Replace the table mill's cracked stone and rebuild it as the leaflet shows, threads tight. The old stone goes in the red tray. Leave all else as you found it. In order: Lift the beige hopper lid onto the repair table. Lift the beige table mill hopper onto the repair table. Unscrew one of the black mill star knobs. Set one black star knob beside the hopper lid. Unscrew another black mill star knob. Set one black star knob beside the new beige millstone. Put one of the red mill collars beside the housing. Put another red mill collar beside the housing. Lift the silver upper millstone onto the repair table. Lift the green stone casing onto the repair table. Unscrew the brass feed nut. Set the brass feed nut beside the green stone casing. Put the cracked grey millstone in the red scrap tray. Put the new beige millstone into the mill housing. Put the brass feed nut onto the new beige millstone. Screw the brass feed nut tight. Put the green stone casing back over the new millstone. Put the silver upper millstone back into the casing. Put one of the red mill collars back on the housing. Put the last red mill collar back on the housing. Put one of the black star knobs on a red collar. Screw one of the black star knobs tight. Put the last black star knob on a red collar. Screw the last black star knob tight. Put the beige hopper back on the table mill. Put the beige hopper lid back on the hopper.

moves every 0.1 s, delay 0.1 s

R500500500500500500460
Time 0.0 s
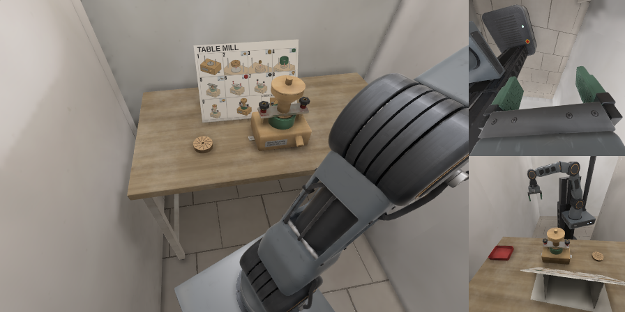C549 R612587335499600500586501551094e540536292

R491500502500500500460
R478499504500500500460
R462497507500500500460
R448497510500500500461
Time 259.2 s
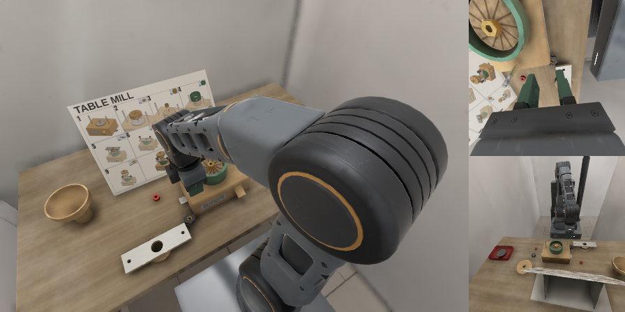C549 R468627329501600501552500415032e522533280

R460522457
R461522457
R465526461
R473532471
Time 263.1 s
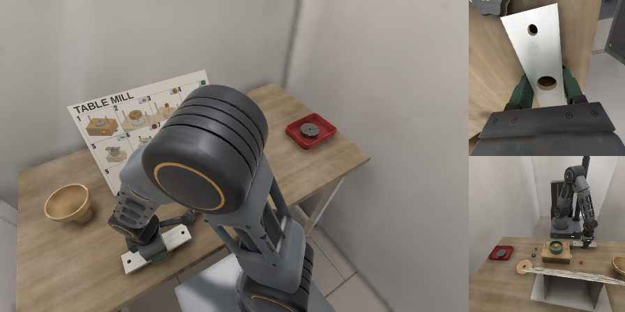C549 R448657305500600500552500415052e496538289

R500463500
R501455501
R503453504
R507455511
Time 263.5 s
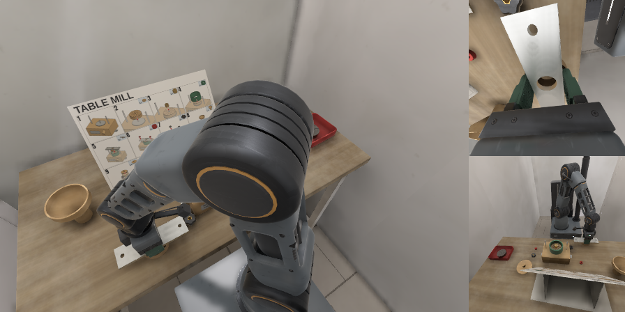C549 R448641306500600500552500415052e510534284

R515460523
R522466535
R527472543
R530476546
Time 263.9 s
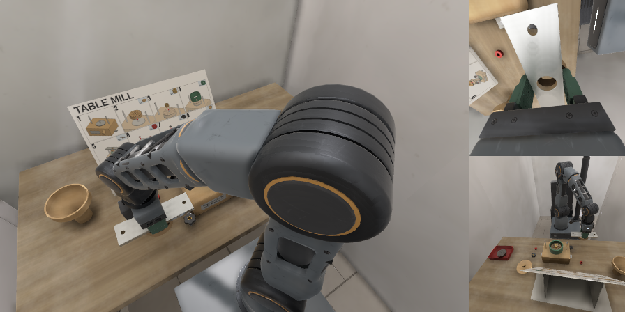C549 R455624317500600500552500415052e521533281

R531477547
R531477547
R531477547
R531478548
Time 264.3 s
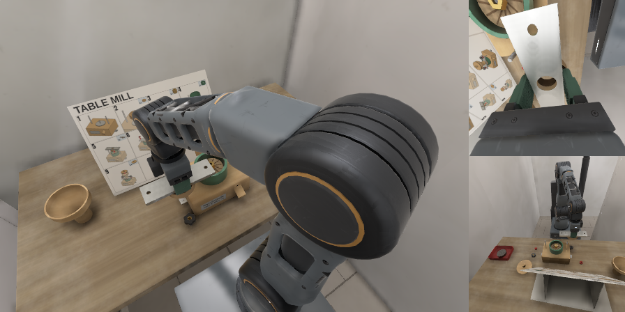C549 R468615338499600499552500415052e521533280

R531481547
R527492542
R519513529
R510527516
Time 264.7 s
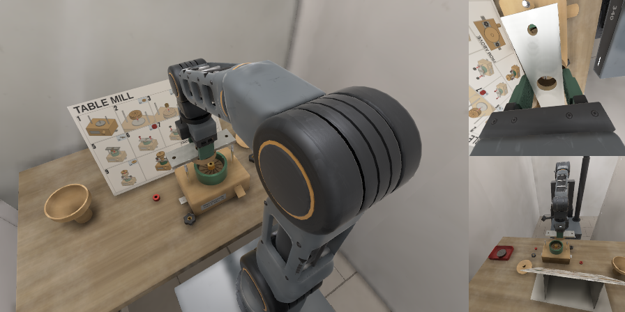C549 R480610356499600500552500415052e518534286

R504526506
R501518501
hold
R500501500
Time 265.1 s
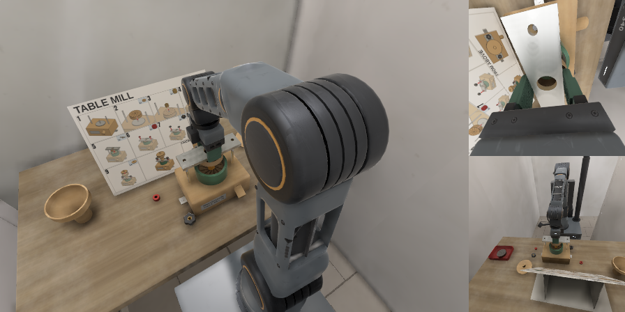C549 R482620359500600500552500415052e516534290

R500499500
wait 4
R500500500500501500500
R500502500
R500504500
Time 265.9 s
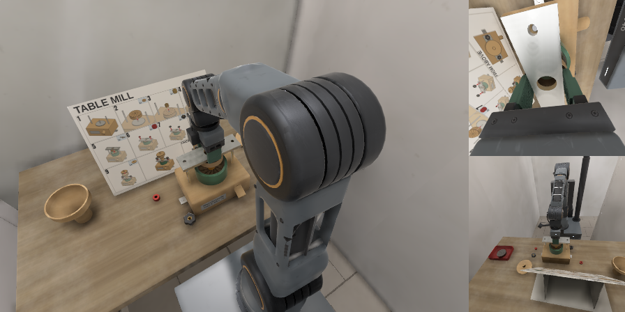C549 R482620359500600500551500414052e516534290

R500504500
R500504500
R500504500
R500504500
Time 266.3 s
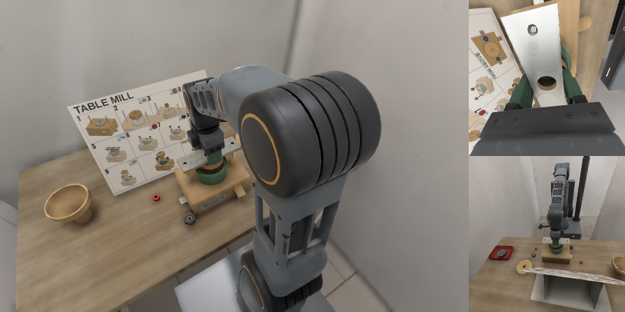C549 R482623359500600500551500414052e516534291

R500504500
R500505499
R500505499
R500504500
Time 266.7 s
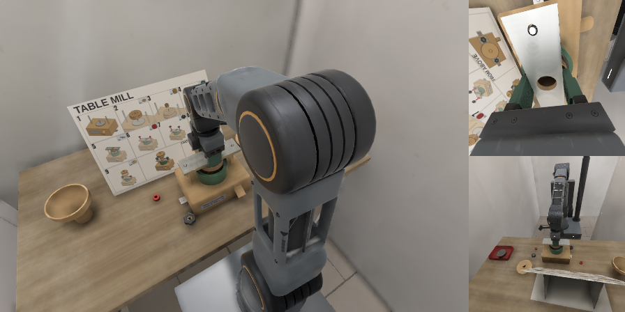C549 R482626359500600500551500414052e515534293

R500504500
R500504500
R500504500
R500504500
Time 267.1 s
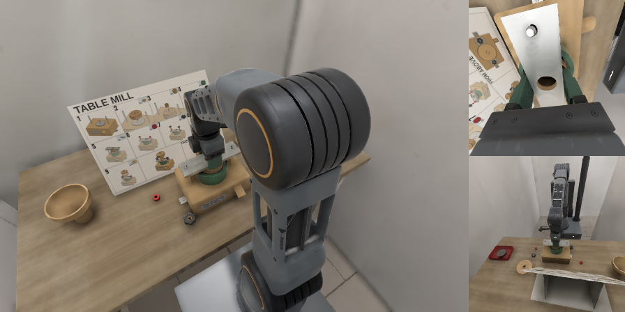C549 R482628359500600500551500414052e514535294

R500504500
R500504500
R500505500
R500504500
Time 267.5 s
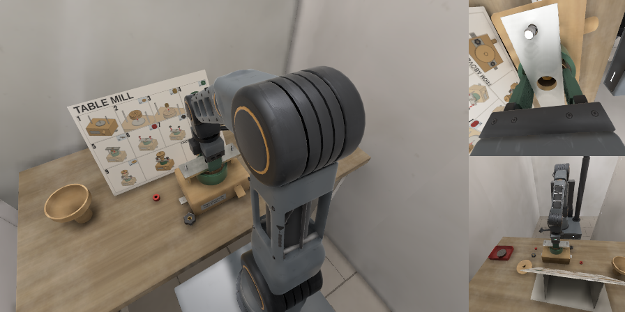C549 R482630359500600500551500414052e514535295

R500502500
R501501500
hold
hold
R500499500
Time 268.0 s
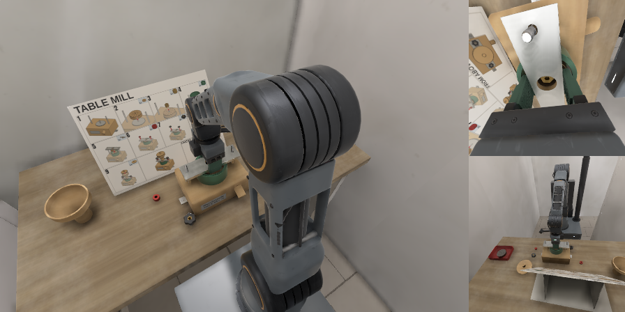C549 R482631359500600500551500414052e514535295

hold
hold
hold
R500499500500500500511
R500500500
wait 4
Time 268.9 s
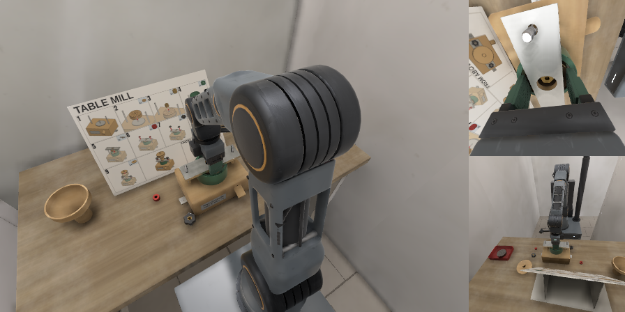C549 R482631359500600500551500414063e514535295

hold
R500494500
R500484500
R503472500
R506463501
